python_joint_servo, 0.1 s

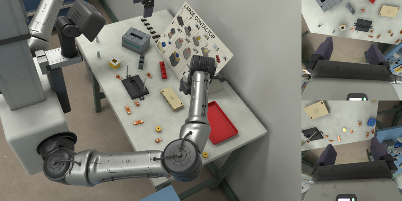R joints 114 34 -96 89 110 -98 56, 548 -167 303, 0 0 -100, 0 -100 0, 94. L joints 136 37 -121 78 124 -97 33, 555 288 389, 0 0 -100, 0 -100 0, 94. Torso joints 231. Base. Camera 40 -660 1188, 33 49 -81, 89 -45 9
right.servo_j([1.997, 0.587, -1.681, 1.552, 1.923, -1.705, 0.969])
right.gripper.move(0.094)
left.servo_j([2.370, 0.652, -2.115, 1.361, 2.165, -1.700, 0.575])
left.gripper.move(0.094)
torso.move(0.231)
base.move(0.000, 0.000, 0.000)

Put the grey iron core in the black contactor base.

right.servo_j([1.997, 0.586, -1.681, 1.550, 1.922, -1.705, 0.968])
left.servo_j([2.369, 0.651, -2.115, 1.359, 2.164, -1.701, 0.574])
